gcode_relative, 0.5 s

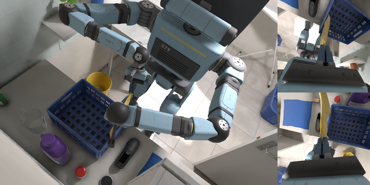R 466 -58 1325, 47 24 -85, 36 -93 -6, 2. L 640 -8 1350, -28 -6 -96, 25 -97 -1, 2. Camera 935 116 2107, -52 -15 -84, -56 80 20

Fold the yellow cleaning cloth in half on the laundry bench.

T1 G91 G1 X-4.6 Y4.3 Z7.8 A-5.3 B4.1 C-6.5 S0.4
T2 G91 G1 X-0.5 Y0.9 Z-16.1 A-2.0 B7.0 C-0.5 S0.0
